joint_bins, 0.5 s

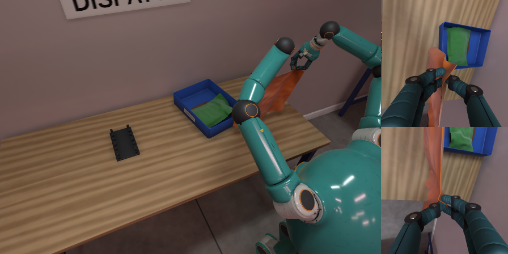R joints 152 83 -95 90 108 -95 33, 532 -299 345, 36 -1 -93, 93 10 36, 0, tips 0 -5 145, 12 2 146, -12 2 147. L joints 144 37 -71 71 -81 103 68, 529 -17 348, 36 0 -93, 93 2 36, 0, tips 0 5 147, 12 -6 147, -12 -5 148. Torso joints 411. Base. Camera -27 711 977, 57 -39 -72, -55 -83 1

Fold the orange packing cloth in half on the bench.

116 125 128 125 125 136 100 0 128 128 128 128 128 128 128 128 128 119 127 125 127 123 121 124 0 128 128 128 128 128 128 128 128 128 128 128 128 128
